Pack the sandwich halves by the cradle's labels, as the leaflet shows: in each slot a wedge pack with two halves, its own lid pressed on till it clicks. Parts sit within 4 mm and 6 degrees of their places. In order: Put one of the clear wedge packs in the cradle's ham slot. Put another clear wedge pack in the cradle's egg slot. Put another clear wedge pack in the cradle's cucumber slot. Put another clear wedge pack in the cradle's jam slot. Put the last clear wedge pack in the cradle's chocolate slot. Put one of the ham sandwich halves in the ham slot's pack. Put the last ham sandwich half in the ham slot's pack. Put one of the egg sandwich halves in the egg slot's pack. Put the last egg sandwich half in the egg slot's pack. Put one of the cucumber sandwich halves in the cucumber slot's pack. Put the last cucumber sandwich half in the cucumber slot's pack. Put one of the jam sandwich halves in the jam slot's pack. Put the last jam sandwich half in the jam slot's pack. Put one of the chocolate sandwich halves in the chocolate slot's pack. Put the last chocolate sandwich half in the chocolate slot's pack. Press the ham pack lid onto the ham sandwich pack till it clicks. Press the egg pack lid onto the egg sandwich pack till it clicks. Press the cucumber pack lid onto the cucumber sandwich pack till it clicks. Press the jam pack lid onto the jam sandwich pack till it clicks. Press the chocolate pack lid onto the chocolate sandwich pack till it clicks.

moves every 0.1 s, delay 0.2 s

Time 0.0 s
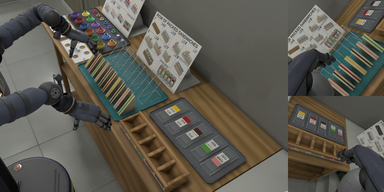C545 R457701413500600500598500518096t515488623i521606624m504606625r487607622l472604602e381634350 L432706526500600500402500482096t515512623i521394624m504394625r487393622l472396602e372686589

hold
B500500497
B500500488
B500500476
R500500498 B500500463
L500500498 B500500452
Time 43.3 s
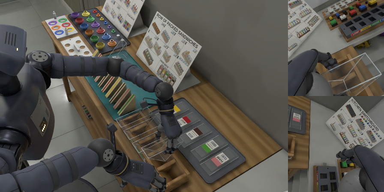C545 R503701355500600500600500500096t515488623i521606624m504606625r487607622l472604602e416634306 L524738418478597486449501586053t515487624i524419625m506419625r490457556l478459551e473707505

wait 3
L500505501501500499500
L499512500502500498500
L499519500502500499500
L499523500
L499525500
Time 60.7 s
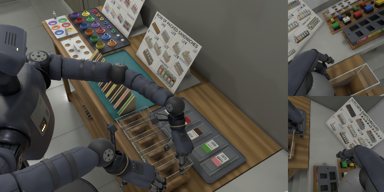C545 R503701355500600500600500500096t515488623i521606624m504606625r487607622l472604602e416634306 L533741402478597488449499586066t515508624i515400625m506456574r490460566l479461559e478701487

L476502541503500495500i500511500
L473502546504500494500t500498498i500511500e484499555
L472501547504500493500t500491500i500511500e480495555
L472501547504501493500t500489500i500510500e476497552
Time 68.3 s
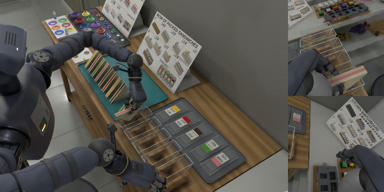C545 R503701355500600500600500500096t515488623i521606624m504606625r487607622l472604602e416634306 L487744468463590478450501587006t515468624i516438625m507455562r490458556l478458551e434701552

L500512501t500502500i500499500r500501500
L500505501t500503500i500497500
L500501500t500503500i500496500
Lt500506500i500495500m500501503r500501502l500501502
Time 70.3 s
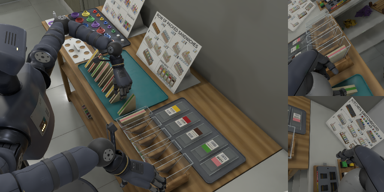C545 R503701355500600500600500500096t515488623i521606624m504606625r487607622l472604602e417634306 L472743500491599494449501586020t515478625i515428625m507456574r490459566l479461560e398685562

L474502546507500488500e446478489
L474502547508500488500e449481485
L475502546508500488500e450486483
L475502546508500488500
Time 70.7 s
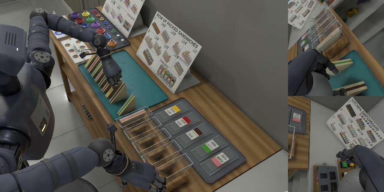C545 R503701355500600500600500500096t515488623i521606624m504606625r487607622l472604602e416634306 L462744520510599505450500586020t515478625i515428625m507456574r490459566l479461560e374675558

L475502547508500488500
L474503547508500488500
L474503547508500488500
L476505545507501489500
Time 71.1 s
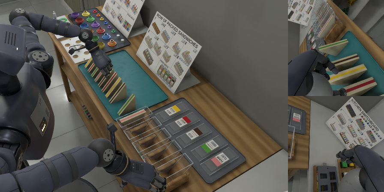C545 R503701355500600500600500500096t515488623i521606624m504606625r487607622l472604602e417634306 L452745541528595516449500586020t515478625i515428625m507456574r490459566l479461560e354674549

L479509542507501489500
L486514532505500492500
L495516517
L500512506501500499500
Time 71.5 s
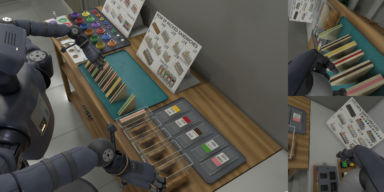C545 R503701355500600500600500500096t515488623i521606624m504606625r487607622l472604602e417634306 L443748558543587524450501586021t515478625i515428625m507456574r490459566l479461560e343683543

L501505501501500500500
hold
L500500499
hold
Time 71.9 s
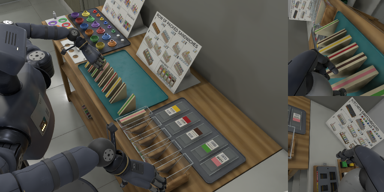C545 R503701355500600500600500500096t515488623i521606624m504606625r487607622l472604602e416634306 L444752560543587525450500586021t515478625i515428625m507456574r490459566l479461560e344684543

L501504500
L502509501
L502515501
L503521502t500499500
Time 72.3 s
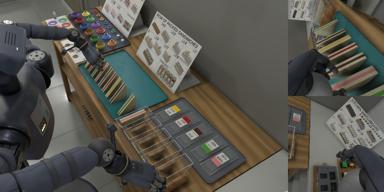C545 R503701355500600500600500500096t515488623i521606624m504606625r487607622l472604602e416634306 L444753560543587525450500586021t515478625i515428625m507456574r490459566l479461560e345685544

L503521502t500494500i500504500
L503517502
L502510501t500495500i500504500
Lt500496500i500504500
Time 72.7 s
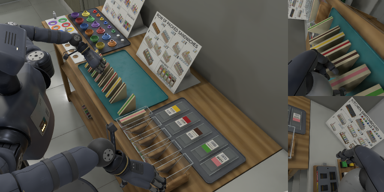C545 R503701355500600500600500500096t515488623i521606624m504606625r487607622l472604602e416634306 L445762561543587525450500586015t515474625i516431625m507456574r490459566l479461560e347688546

Li500504500
Lt500497499i500503499
Lt500493498i500506498m500500498r500500498l500499498
Lt500489497i501510497m500500497r500500497l501500497
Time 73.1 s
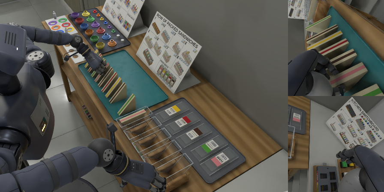C545 R503701355500600500600500500096t515488623i521606624m504606625r487607622l472604602e417634306 L445763561543587525450500586011t515471625i516434625m507456574r490459566l479461560e348689546

Lm500500497l501499497
Lt501490497m500500497r500500497l501499497
Li501509497m500500497r500500497
Li501509498m500500497l500500498
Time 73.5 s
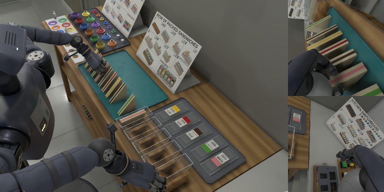C545 R503701355500600500600500500096t515488623i521606624m504606625r487607622l472604602e417634306 L445763561543587525450500586007t515468624i515436625m507456570r490459562l479460556e348689546

Lm500500497r500500497l500500498
hold
L498499500i502509498m500500497r500499497l500499498
L494493497
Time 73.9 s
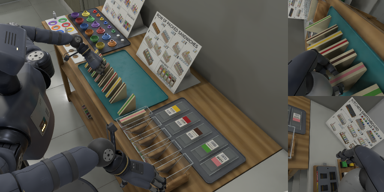C545 R503701355500600500600500500096t515488623i521606624m504606625r487607622l472604602e417634306 L445763561543587525450500586006t515467623i515437625m507456567r490459559l479460554e348689546

L488485492t500491498i501509497m500500497l500499498
L479474485m500499498r499499499
L475466478500500501500
L483464468498500503500
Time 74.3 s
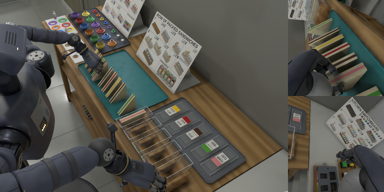C545 R503701355500600500600500500096t515488623i521606624m504606625r487607622l472604602e417634306 L439755556543587525449500586006t515467624i515437625m507455563r490458557l478459551e342685541

L497468460496500506500
L514477456495500508500e513467507
L527486455494500510500
L533490455493500510500
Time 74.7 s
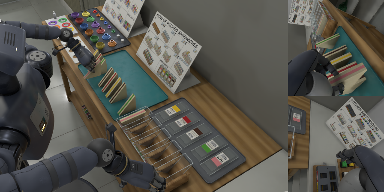C545 R503701355500600500600500500096t515488623i521606624m504606625r487607622l472604602e417634306 L438743541536591522449499586006t515467624i515437625m507455563r490458557l478459551e339673537

L534491455493500510500
L533491454493500509500
L533491453493500509500
L533491454494500510500
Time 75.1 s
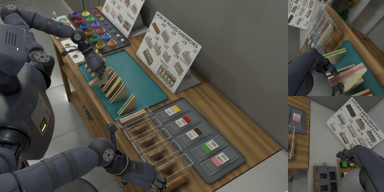C545 R503701355500600500600500500096t515488623i521606624m504606625r487607622l472604602e416634306 L451739521521597513450500586006t515467624i515437625m507455563r490458557l478459551e358665550

L534491455494500510500
L535491455493499510500
L534491455493499510500
L533491455493499510500
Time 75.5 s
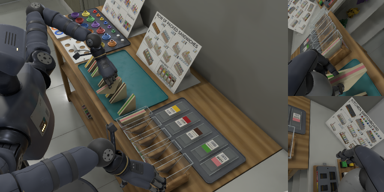C545 R503701355500600500600500500096t515488623i521606624m504606625r487607622l472604602e416634306 L465736501506600504450500586006t515467624i515437625m507455563r490458557l478459551e385673560

L533491454494500509500
L534491454494500509500e572549487
L534492454494500510500e571537478
L533492455494500510500e564530473
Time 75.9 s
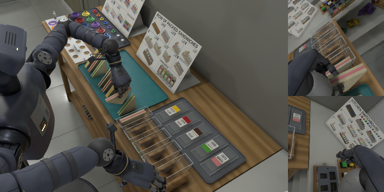C545 R503701355500600500600500500096t515488623i521606624m504606625r487607622l472604602e416634306 L479732482491599495449500586006t515467624i515437625m507455563r490458557l478459551e416696559

L529495459494500508500e553521472
L519503472496500505500e532514480
L509509486498500503500t502491497r500499499
L502508496
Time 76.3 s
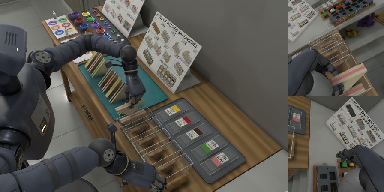C545 R503701355500600500600500500096t515488623i521606624m504606625r487607622l472604602e416634306 L490731465478597487450500586006t515467624i515437625m507455563r490458557l478459551e438706549

hold
hold
L500500499500500499500
hold
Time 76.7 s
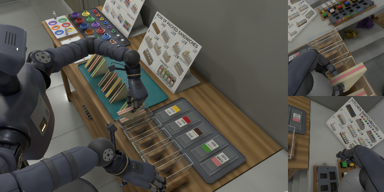C545 R503701355500600500600500500096t515488623i521606624m504606625r487607622l472604602e416634306 L491733464477596486449500586006t516467624i515437625m507455563r490457556l478459551e439707548

hold
L498504501500501498500
L497509501499501497500
L498513499
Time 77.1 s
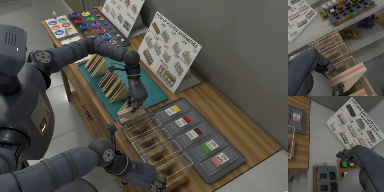C545 R503701355500600500600500500096t515488623i521606624m504606625r487607622l472604602e416634306 L491733463479597487450501586006t516467624i515437624m507455563r490457556l478459551e438707548

L501515498500500499500
L501521498
L500526500t500493498i501507498
L499525501t500498500i500502500
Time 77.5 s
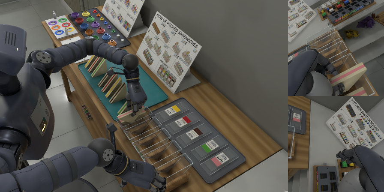C545 R503701355500600500600500500096t515488623i521606624m504606625r487607622l472604602e416634306 L491740463481597486450503587006t516467624i515437624m507455563r490457556l478459551e437710548

L499519502t500501500i500499500
L500511501t500502500i500498500
Lt500503500i500497500
Lt500504500i500496500
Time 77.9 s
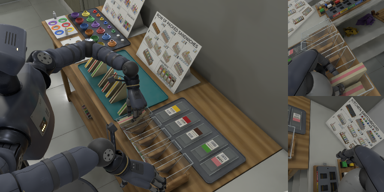C545 R503701355500600500600500500096t515488623i521606624m504606625r487607622l472604602e416634306 L490749463481597486450503587009t515469624i515436625m507455563r490457556l478459551e435713548

Lt500506500i500493500m500501505r500502504l500500503
Li500493500m500500506r500501503l500501503
Lt500504500i500498500m499500506r500502507l501502506
Li500500501m499500506
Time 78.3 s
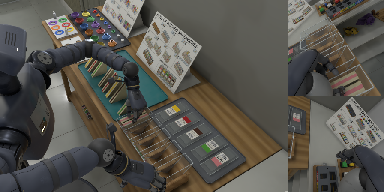C545 R503701355500600500600500500096t515488623i521606624m504606625r487607622l472604602e416634306 L490749463481597486450503587018t515475624i515429625m507456567r490459559l478459553e435713548

Lr500500504l500500503
L499498500m500500502r500500502l500500502
L499492501m500500502r500500502l500500502
L497485506501500499500t500501501i499500500
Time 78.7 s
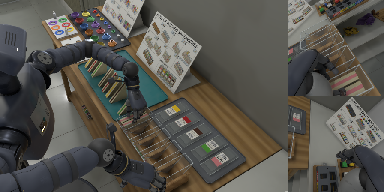C545 R503701355500600500600500500096t515488623i521606624m504606625r487607622l472604602e416634306 L490749463481597486450503587020t515477624i515429626m506456573r490459564l478460558e435713548

L490484520504500494500
L482488535507500489500t500501500m500500501r500500501
L476495545508500487500
L473500549509500486500
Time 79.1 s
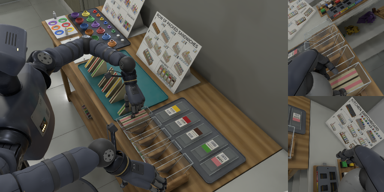C545 R503701355500600500600500500096t515488623i521606624m504606625r487607622l472604602e416634306 L487743471489599492450502587021t515478625i515428626m506456574r490459566l478461559e427706554

L473502549509499486500
L474503548509499486500
L475503548509500486500
L475503549509500486500e443442491
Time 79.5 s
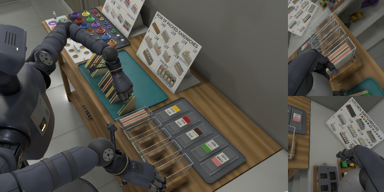C545 R503701355500600500600500500096t515488623i521606624m504606625r487607622l472604602e416634306 L476744493511599505450502586021t515478624i515428626m506456574r490460566l478461559e400686562

L475503550510499486500e447450484
L475504550509499486500e449462481
L476508548509500486500
L480511543508500487500
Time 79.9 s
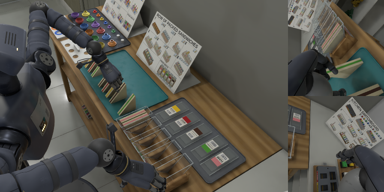C545 R503701355500600500600500500096t515488623i521606624m504606625r487607622l472604602e416634306 L466745515531593518450501586021t515478624i515428626m506456574r490460566l478461559e377664557

L489516529506500492500
L497517514
L500512504
L501504501
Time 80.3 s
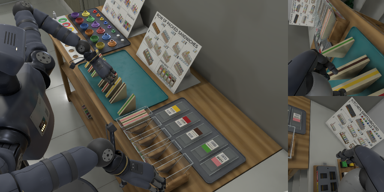C545 R503701355500600500600500500096t515488623i521606624m504606625r487607622l472604602e416634306 L462751528543587525449500586021t515478624i515428626m506456574r490460566l478461559e366665553

hold
hold
hold
hold
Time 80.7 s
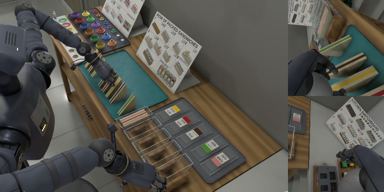C545 R503701355500600500600500500096t515488623i521606624m504606625r487607622l472604602e416634306 L462752528543587525449500586021t515478624i515428626m506456574r490460566l478461559e367666554

L501506501
L502512501500500499500
L504519502
L504522503t500496500i500506500
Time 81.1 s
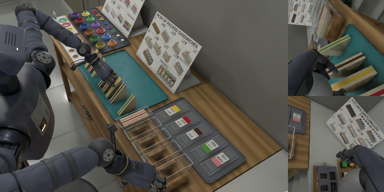C545 R503701355500600500600500500096t515488623i521606624m504606625r487607622l472604602e416634306 L462754528543587525449500586021t515478624i515428626m506456574r490460566l478461559e368667555

L503520502t500495500i500507500
L503514501i500507499
L501507500t500496500
L500502500t500496500i500502500
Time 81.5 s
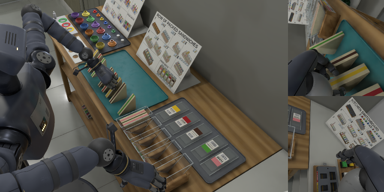C545 R503701355500600500600500500096t515488623i521606624m504606625r487607622l472604602e416634306 L464762529543586525449500586014t515474624i515434626m506456574r490460566l478461559e373671557

Lt501500500
Lt501497499i501505499m500500499r500500499l501500499
Lt501493498i502510497m500500497r500500497l501500497
Lt501490497i502510496
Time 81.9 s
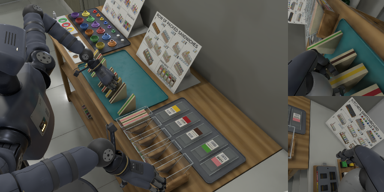C545 R503701355500600500600500500096t515488623i521606624m504606625r487607622l472604602e416634306 L464763529543586525449500586011t515473624i515436626m506456574r490460566l479461559e374671557

Li501509497m500500497r500500497l501500497
Lt501489498i501509498m500500497r500500497l501500498
Lt500490498m500500497l500500498
Lm500500497r500500497l500500498
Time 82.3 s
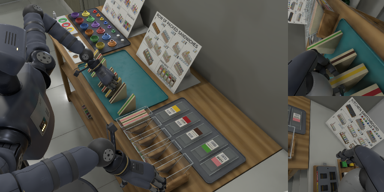C545 R503701355500600500600500500096t515488623i521606624m504606625r487607622l472604602e416634306 L464763529543586525449500586008t516470624i516439624m506456570r490460562l479461556e374671557

L499499500t500490497i501510497m500500497l500500498
L497493499m500500497r500499497l500499498
L494483497
L490469493m500500497r500499498l500499498
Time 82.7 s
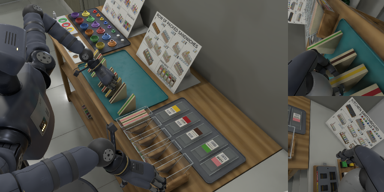C545 R503701355500600500600500500096t515488623i521606624m504606625r487607622l472604602e416634306 L463762529543586525449500586007t515469624i515439625m506456567r490460559l479460553e372670557

L488458488
L495455481499500503500
L506458475497500505500t501491498m500499498r499499499l500499499
L522471469495500508500e530484506
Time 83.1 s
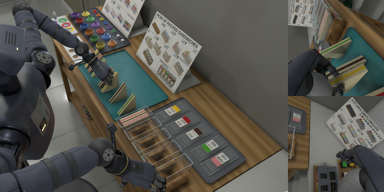C545 R503701355500600500600500500096t515488623i521606624m504606625r487607622l472604602e417634306 L460746524542587525449500586007t515469623i515439625m506456564r490459557l478459551e364662551

L535483465494500510500
L540490462493500510500
L540490461493500510500
L536490462493500510500
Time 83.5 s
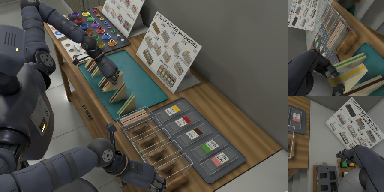C545 R503701355500600500600500500096t515488623i521606624m504606625r487607622l472604602e416634306 L471737509530594518450499586007t515469624i516439625m507455562r490458556l478458551e382662557

L533490462493499510500
L531490460493499510500e566585496
L530490456493500511500
L527489452493501512500
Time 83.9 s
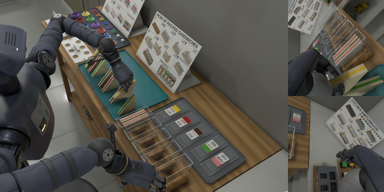C545 R503701355500600500600500500096t515488623i521606624m504606625r487607622l472604602e416634306 L485733492514599508449501586007t515469624i516439625m507455562r490458556l478458551e408695561

L523490450493500512500
L519489449492500512500
L515490449492500513500
L511496451492500512500
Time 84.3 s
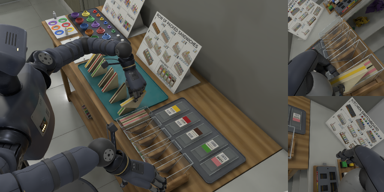C545 R503701355500600500600500500096t515488623i521606624m504606625r487607622l472604602e416634306 L495729471495600497449501586007t515469624i516439625m507455562r490458556l478458551e437712547

L508503454493500511500
L504510469495500508500
L502515486
L500512497
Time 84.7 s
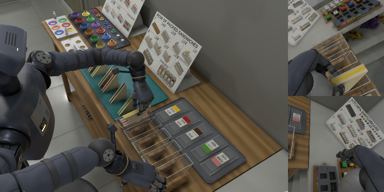C545 R503701355500600500600500500096t515488623i521606624m504606625r487607622l472604602e416634306 L498729452479597488449500586007t515469624i516439625m507455562r490458556l478458551e451717534

hold
hold
L500500500
hold
